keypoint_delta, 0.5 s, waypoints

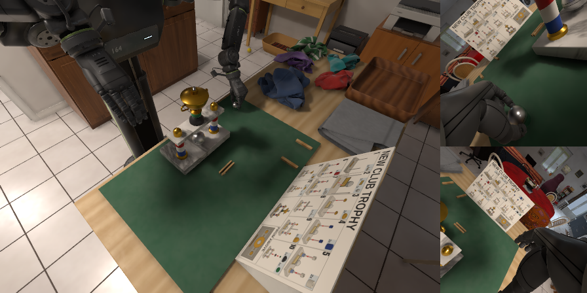R -195 303 342, -7 100 4, 77 7 -63, 81, tips 13 -13 102, 18 92 103, 3 92 104, -11 92 101, -23 89 85. L 91 620 721, 0 100 0, -55 0 83, 15, tips 13 -22 104, 13 -62 105, 5 -37 55, -8 -34 49, -18 -33 44. Base. Camera 657, 2 79 61, 100 -3 0

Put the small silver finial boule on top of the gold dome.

R500500500t500499499i500500500m500500500r500500500l500500499 L500413450508500488492500513t501489497i501512498m500499498r499499499l500499499 B500500500
